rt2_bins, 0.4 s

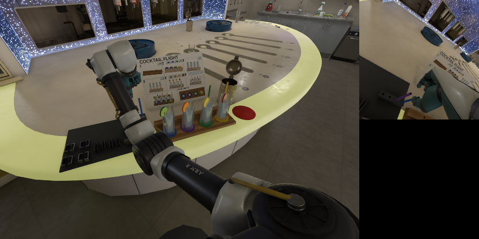R 657 -211 236, 0 -1 -100, 94 -34 1, 13, tips 15 27 124, 15 67 125, 7 44 74, -10 40 66, -21 39 59. Base. Head -35 41. Camera 66 -50 595, 60 -43 -67, -58 -81 1

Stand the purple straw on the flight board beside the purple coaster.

0 128 128 120 128 128 130 220 128 128 128 128 128 128 128 128 128 128 128 128 128 128 128 128 128 128 128 128
